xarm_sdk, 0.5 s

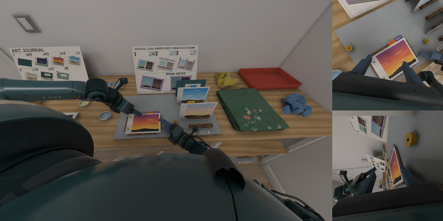R 382 157 60, 39 91 -16, 10 -21 -97, 67. L 375 317 114, 44 -15 -89, -32 -95 0, 83. Base. Head 22 50. Camera 101 29 537, 60 24 -77, 38 -93 0
right.set_servo_cartesian([382.1, 157.2, 59.7, -99.3, -10.2, -21.8])
right.set_gripper_position(518)
left.set_servo_cartesian([374.7, 317.3, 114.5, 179.8, -27.6, -18.7])
left.set_gripper_position(642)
base.move(0.0, 0.0, 0.0)
head.move(22.0, 50.0)

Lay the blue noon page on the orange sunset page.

right.set_servo_cartesian([354.6, 120.0, 93.1, -90.1, -13.8, -20.8])
right.set_gripper_position(279)
left.set_servo_cartesian([440.1, 278.6, 147.0, 179.3, -28.9, -39.1])
left.set_gripper_position(213)
head.move(22.0, 49.9)
